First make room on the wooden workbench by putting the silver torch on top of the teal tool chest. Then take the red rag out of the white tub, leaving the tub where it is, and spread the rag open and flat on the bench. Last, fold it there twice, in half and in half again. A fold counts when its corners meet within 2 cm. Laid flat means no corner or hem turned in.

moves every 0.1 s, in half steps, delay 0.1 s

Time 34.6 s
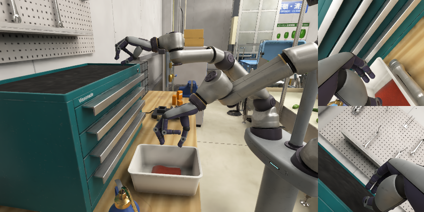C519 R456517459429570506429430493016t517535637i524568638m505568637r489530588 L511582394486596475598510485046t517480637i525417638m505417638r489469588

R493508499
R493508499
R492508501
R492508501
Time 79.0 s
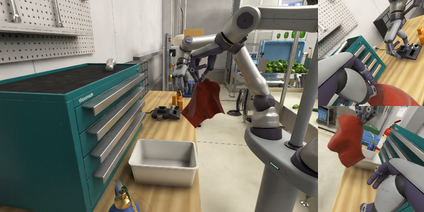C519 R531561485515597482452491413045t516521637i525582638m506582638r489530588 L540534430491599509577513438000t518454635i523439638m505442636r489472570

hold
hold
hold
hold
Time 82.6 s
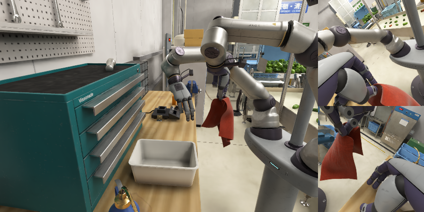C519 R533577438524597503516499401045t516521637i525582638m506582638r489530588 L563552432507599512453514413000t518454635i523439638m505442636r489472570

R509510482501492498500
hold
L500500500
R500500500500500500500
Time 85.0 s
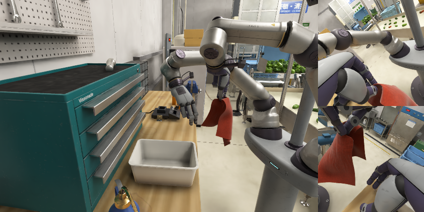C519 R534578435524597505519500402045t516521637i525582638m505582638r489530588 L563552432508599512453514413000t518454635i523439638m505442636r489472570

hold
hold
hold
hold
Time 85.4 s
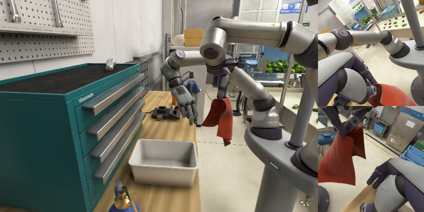C519 R534578435524597505519500402045t516521637i525582638m506582638r489530588 L563552432508599512453514413000t518454635i523439638m505442636r489472570

hold
hold
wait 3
R516496492500500497500t500501500i500499500m500499500
R534494486502500494500t500507499i500495499m500497499r500500499
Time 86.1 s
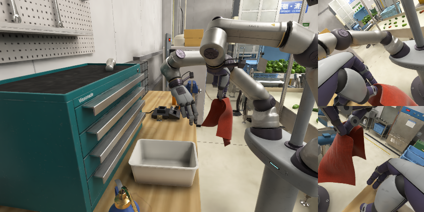C519 R536578435525597505519500402045t516521637i525582638m506582638r489530588 L563552432508599512453514413000t518454635i523439638m506442636r489472570

R541494486502500494500t500502500i500497500m500498500r500501500
R541498489501500493500t500504500i500497500m500498500r500500499
R539502495501500493500t501513498i499493499m500494499r500499496
R536508503501500493500t500501500i500499500m500499500r500500501
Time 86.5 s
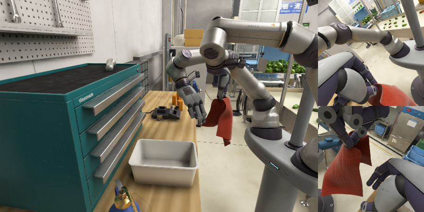C519 R544577433529595506519500402036t517526637i525578638m505579637r489531587 L563552432508599512453514413000t518454635i523439638m505442636r489472570

R534510509501500493500m500500501r500500502
R528508509501500493500
R516506505
hold
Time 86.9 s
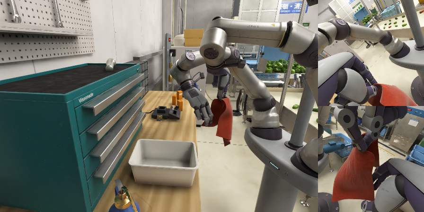C519 R551579434534594506519500402035t516526637i525577638m505578638r489530588 L563552432508599512453514413000t518454635i523439638m505442636r489472570

hold
Rt500502500i500497500m500497500
Rt500504500i500495500m500494500
Rt500504500i500495500
Rt500504500i500495500m500494500
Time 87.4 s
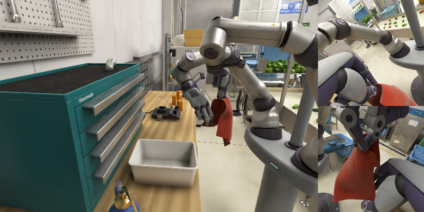C519 R551579434534594506519500402029t517529637i524574638m505574638r489530588 L563552432508599512453514413000t518454635i523439638m506442636r489472570

Rt500503500i500495500m500494500
Rt500503500i500495500m500494500
Rt500503500i500495500m500494500
Rt500504500i500495500m500494500
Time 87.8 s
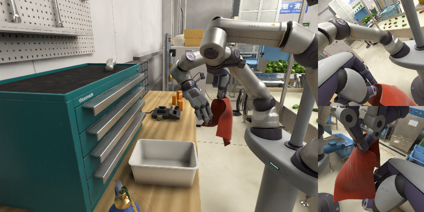C519 R551579434534594506519500402018t517532637i524568638m506566638r489530588 L563552432508599512453514413000t518454635i523439638m506442636r489472570

Rt500504500i499495500m500494500
Rt500504500i499495500m500494500
Rt500504500i499495500m500494500
Rt500504500i499494500m500494500
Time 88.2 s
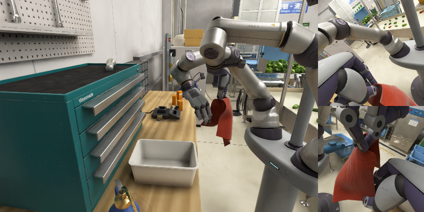C519 R551579434534594506519500402008t517537637i523562638m505560638r489530588 L563552432508599512453514413000t518454635i523439638m506442636r489472570

Rt500504500m500498500
Rt500504500i499494499m500496499
Rt500505500
Rt500506500
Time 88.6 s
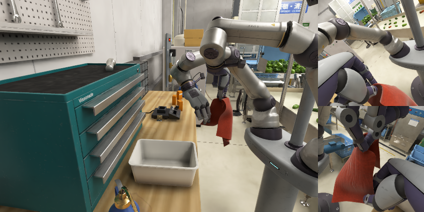C519 R551579434534594506519500402000t517540637i523557638m506555638r489530588 L563552432508599512453514413000t518454635i523439638m505442636r489472570

Rt500507498i500495498m500496498
Rt501518494i499489496m500491495r500499496
Rt503527489i499484493m500486492r500498495
Rt503529488i499483493m500485492r500499495
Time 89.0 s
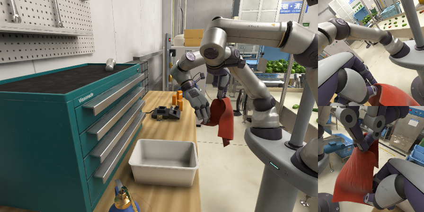C519 R551579434534594506519500402000t517541638i523556638m506553638r489530586 L563552432508599512453514413000t518454635i523439638m505442636r489472570

Rr500499495
Rr500499495
Rr500499495
Rr500499495
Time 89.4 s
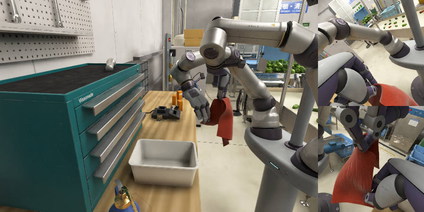C519 R551579434534594506519500402000t517542637i523556638m506551638r489528580 L563552432508599512453514413000t518454635i523439638m505442636r489472570

Rr500499495
Rr500499495
Rr500500496
Rr500501497
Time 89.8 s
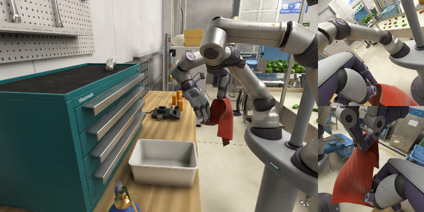C519 R551579434534594506519500402000t517542637i523556638m505551638r489527573 L563552432508599512453514413000t518454635i523439638m506442636r489472570

Rr500501498
hold
hold
hold
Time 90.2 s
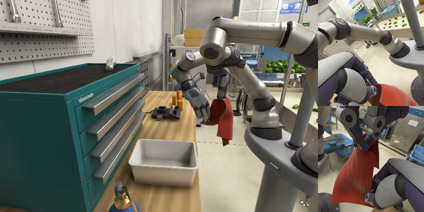C519 R551579434534594506519500402000t517542637i523556638m506551638r489528571 L563552432508599512453514413000t518454635i523439638m506442636r489472570

hold
hold
hold
hold
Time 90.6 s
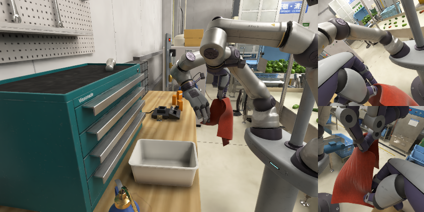C519 R551579434534594506519500402000t517542637i523556638m505551638r489528571 L563552432508599512453514413000t518454635i523439638m506442636r489472570

hold
R500498513504510501500 L499500502499498502500
R499498527507520501500 L496500505
R499494537510526500500 L495500509500496503500
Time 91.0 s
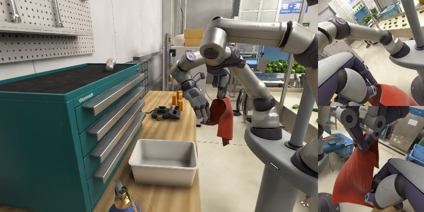C519 R551579436534594507514502401000t517542637i523556638m505551638r489528571 L563552432507599511453513413000t518454635i523439638m505442636r489472570

R500494543512532501500 L493502509502494504500
R503490545512534501500 L494500511502492504500m500509495
R502490547512534501500 L491502511500492503500
R503490545512534501500 L490500513502492504500
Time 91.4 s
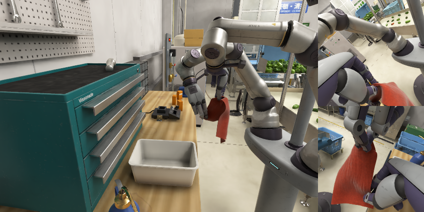C519 R551577445535593506490510401000t517542637i523556638m506550637r489528571 L561552434504599512457513411000t518454635i523439638m505442636r489472570

R503488545512536501500m500489493 L489502514502490504500
R501486544513536503500 L492502514502490504500
R502486542515534504500 L491500515502490507500
R505486539515532504500 L489500514502490507500
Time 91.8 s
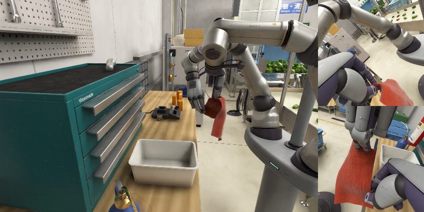C519 R551574455536593505464519409000t518542637i523556638m505550637r489528571 L559553438501599514463513408000t518454635i523439638m505442637r489472570

R505484539515532507500 L489502514501490506500
R503482538517532508500 L488502516502490504500
R506482535517532508500 L491500515504490505500
R507482533517532508500 L489500514502490507500t502479491
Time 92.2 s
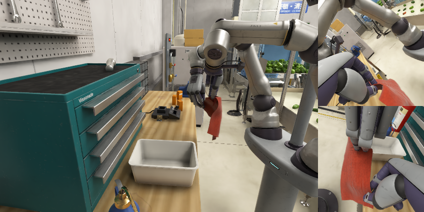C519 R552571464533594507442526423000t518542637i523556638m506549637r489528571 L557553441496599515470513406000t518454635i523439638m506440637r489472570

R509478535517532508500 L489500514501490506500
R508478532518530509500 L487502513502488504500m500512493
R508476529519530512500 L489500511502488504500
R509474527519530512500 L490500510501490506500
